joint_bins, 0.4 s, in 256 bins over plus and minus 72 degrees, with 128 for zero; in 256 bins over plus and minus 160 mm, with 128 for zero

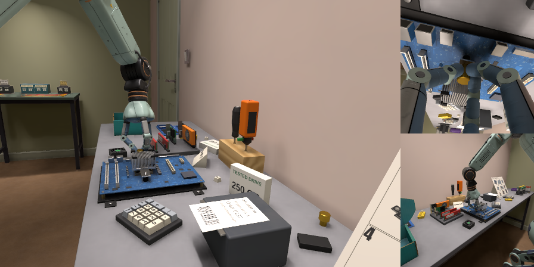R joints -37 27 106 -27 54 73, 364 203 62, 0 -34 -94, 96 -27 10, 8, tips 0 -14 144, 9 2 144, 0 12 141. Torso joints 214. Base. Camera 293 -525 303, 33 91 -25, 94 -33 4

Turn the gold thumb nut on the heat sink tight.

128 128 128 128 128 178 0 127 124 131 123 127 125 132 135 129 128 128 128 128
